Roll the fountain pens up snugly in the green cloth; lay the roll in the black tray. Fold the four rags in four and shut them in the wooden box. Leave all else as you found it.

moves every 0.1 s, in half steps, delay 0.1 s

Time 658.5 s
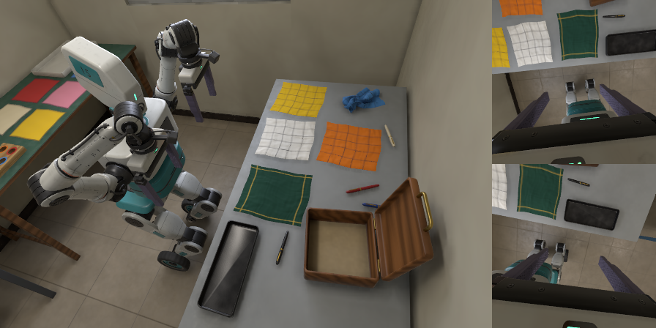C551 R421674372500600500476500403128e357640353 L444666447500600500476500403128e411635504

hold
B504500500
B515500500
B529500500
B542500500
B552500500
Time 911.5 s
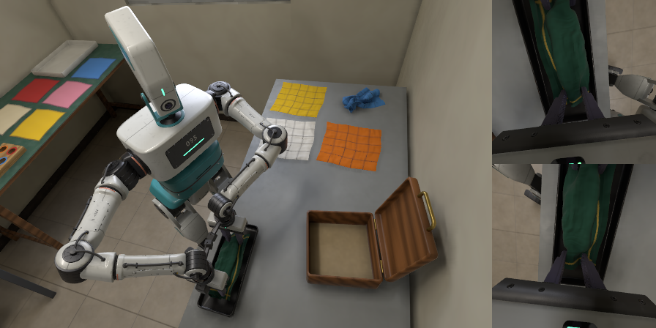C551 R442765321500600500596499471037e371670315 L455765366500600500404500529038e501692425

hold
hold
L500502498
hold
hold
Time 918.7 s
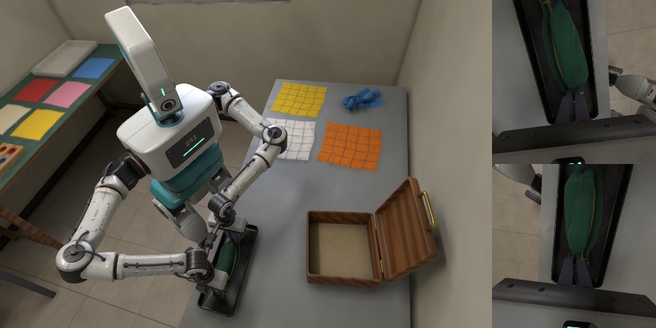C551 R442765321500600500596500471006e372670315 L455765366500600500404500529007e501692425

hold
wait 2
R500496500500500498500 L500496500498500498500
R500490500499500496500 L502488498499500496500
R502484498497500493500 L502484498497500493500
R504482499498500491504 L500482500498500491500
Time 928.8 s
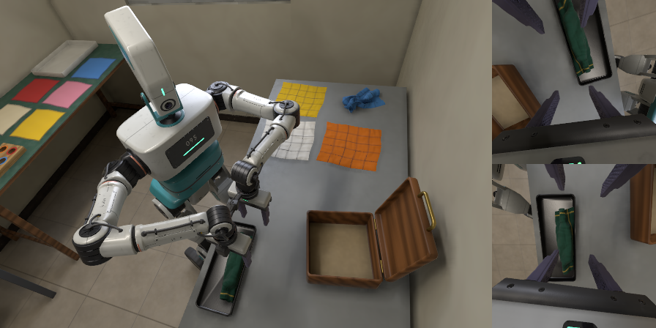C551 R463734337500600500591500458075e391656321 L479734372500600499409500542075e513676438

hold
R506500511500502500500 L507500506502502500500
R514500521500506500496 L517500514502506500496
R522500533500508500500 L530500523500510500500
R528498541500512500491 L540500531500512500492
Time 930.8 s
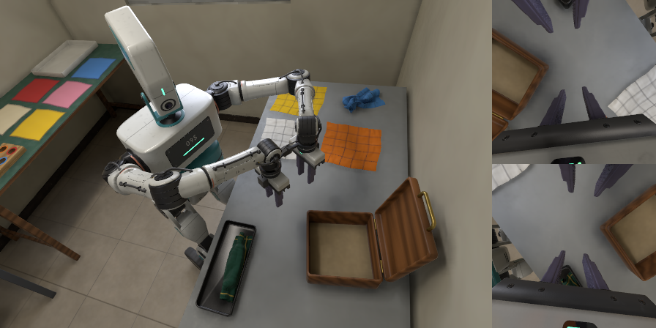C551 R497733390500600500558500419044e433653354 L528733413500600500442500581042e528680487

R515500524500506500500 L523498517502508498500
R508500512
L504500501500500500500
R500500500 L500500500
Re498494502
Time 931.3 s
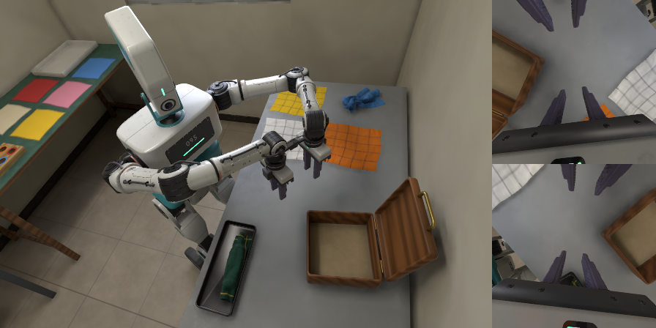C551 R501732396500600500554500416040e437654359 L533732417500600500447500585042e527680490

hold
hold
hold
B500500506
B500500516
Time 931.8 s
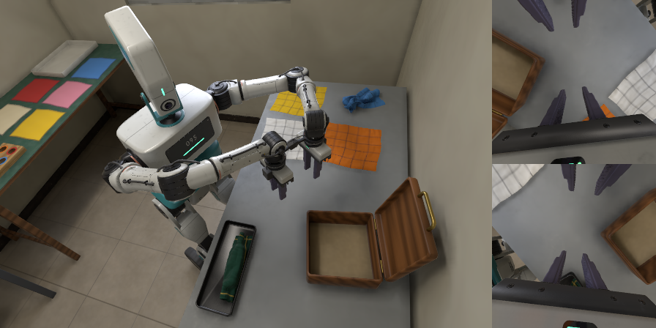C551 R501733396500600500554500416040e436653359 L533732417500600500446500584042e527680490

B500500528
R502500502 L502500502 B500500539
B500500549
B500500558
R500500502 L500500502 B500500565
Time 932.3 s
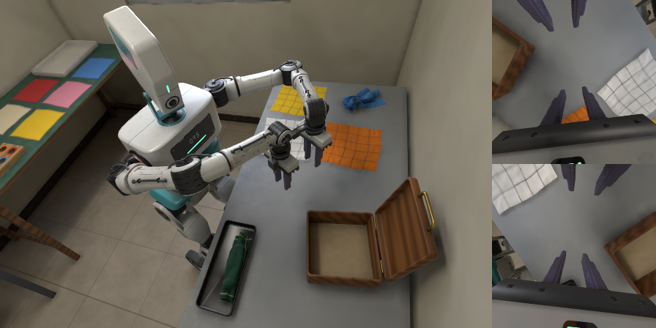C551 R506732408500600500563500423040e446653364 L536732433500600500437500577042e521680505

B500500570
L500500502 B500500574
B500500576
B500500576
B500500575
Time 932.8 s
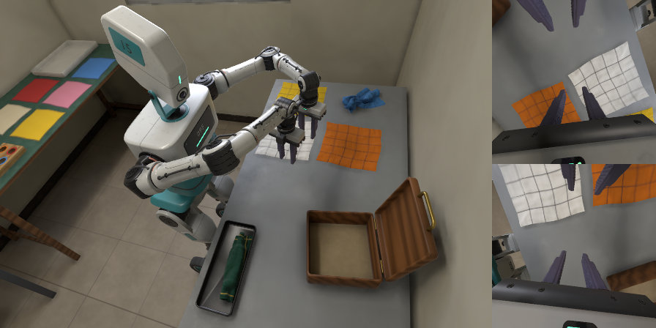C551 R512733438500600499582500443040e467653380 L534732470500600500418500557042e500680536

B500500571
B500500565
B500500558
B500500551
R500500500502500500500 L500500498 B500500541
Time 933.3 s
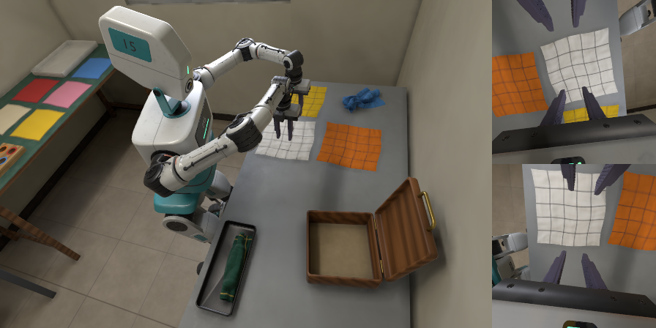C551 R510733467500600499594500466040e482653399 L523732503500600500406500534042e473680558

B500500530
R500500498 B500500518
L500500498 B500500507
R502500498 L502500498
hold
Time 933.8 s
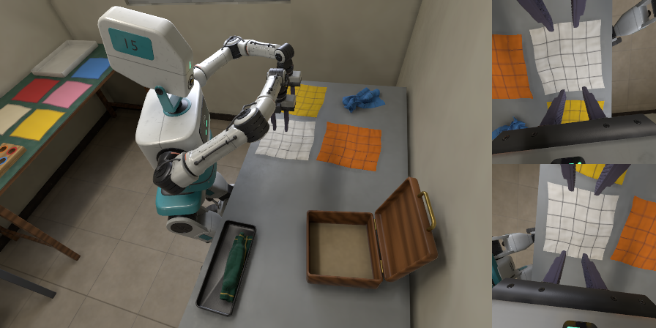C551 R507732478500600500597500476040e486653407 L517732515500600500403500525042e462680565

R500500498 L500500500
hold
hold
hold
R500518500 L502518500500500500497
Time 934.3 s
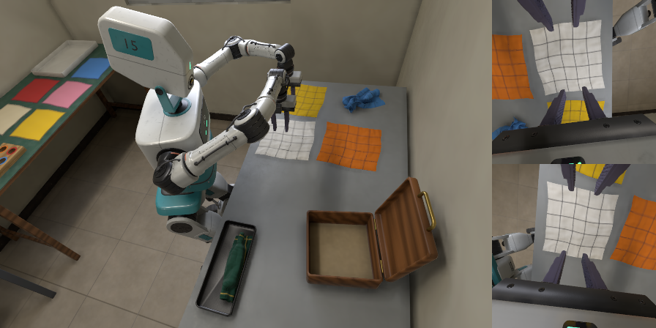C551 R507732477500600500597500475040e486653406 L517732515500600500403500525042e462680564

R502540498500500500496 L502540500
R502560498 L502560500
R502570498500500500493 L504570499
R503576497e509532506 L504576499500500500495
R505574497500500498495e507530508 L504574501500500500493
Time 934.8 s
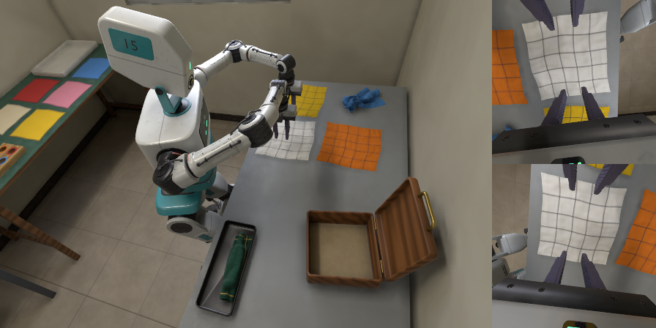C551 R508746477500600500597500475033e488660406 L518746515500600500403500525033e462685565

R502562498e505526505 L504562501
R500548498 L502548498
R502536498 L502538498
R500532500 L500532500
R500528500 L500526500
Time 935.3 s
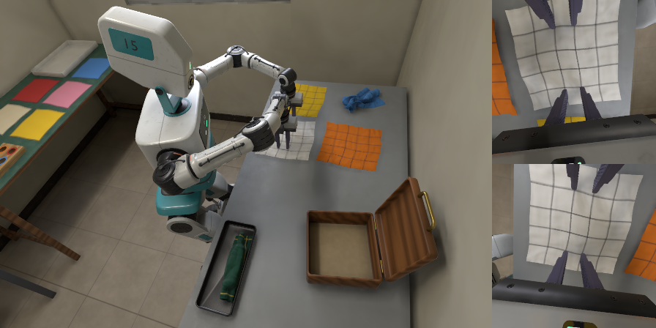C551 R508761476500600500597500475032e490667408 L518761515499600500403499525032e462691564

R500524500 L500524500
R500518500 L500520500
R500514500 L500514500
hold
L500504500
